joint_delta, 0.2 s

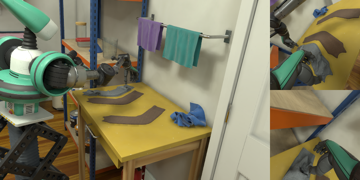R joints 83 3 -57 37 42 -61 23, 738 -49 917, 0 0 -100, 99 14 0, 55, tips 15 12 124, 21 82 126, 4 82 125, -12 83 122, -28 84 109. L joints 54 45 -51 121 58 -72 13, 457 63 917, 1 0 -100, -66 75 -1, 55, tips 15 -12 124, 21 -82 125, 4 -82 126, -12 -82 122, -28 -84 109. Torso joints 238. Base. Camera -510 -1088 1515, 73 57 -38, 64 -77 7

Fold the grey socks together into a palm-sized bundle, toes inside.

R500501500502500500500501t500500500i500500500m500500500r500500500l500500500 L497530501518505511514501t500499500i500500500m500500500r500500500l500501500 B501497491
